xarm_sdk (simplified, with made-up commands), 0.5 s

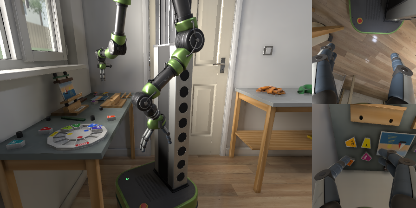R 120 -749 897, 0 3 -100, 33 94 3, 67, tips 0 -43 145, 12 42 147, -12 42 147. L 111 218 684, 0 0 -100, -100 5 0, 126, tips 0 75 145, 12 -74 147, -12 -74 147. Base. Camera 477 864 1089, -47 -84 -26, -87 49 -1
right.set_servo_cartesian([120.1, -749.1, 897.5, 178.3, -0.4, 160.6])
right.set_gripper_position(454)
right.move_thumb(0.0, -42.7, 145.1)
right.move_index(11.5, 41.9, 146.6)
right.move_middle(-11.5, 41.8, 146.6)
left.set_servo_cartesian([111.1, 218.1, 684.0, -179.9, 0.0, -93.0])
left.set_gripper_position(850)
left.move_thumb(0.0, 75.2, 145.4)
left.move_index(11.5, -74.1, 146.5)
left.move_middle(-11.5, -74.1, 146.5)
base.move(0.0, 0.0, 0.0)

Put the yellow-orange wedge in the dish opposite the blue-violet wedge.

right.set_servo_cartesian([91.2, -800.7, 898.7, 178.8, 0.0, 164.1])
right.set_gripper_position(457)
right.move_thumb(0.0, -42.9, 145.1)
right.move_index(11.5, 42.2, 146.6)
right.move_middle(-11.5, 42.2, 146.6)
left.set_servo_cartesian([111.0, 218.0, 684.1, -180.0, -0.1, -93.0])
base.move(-0.2, 0.0, 0.0)
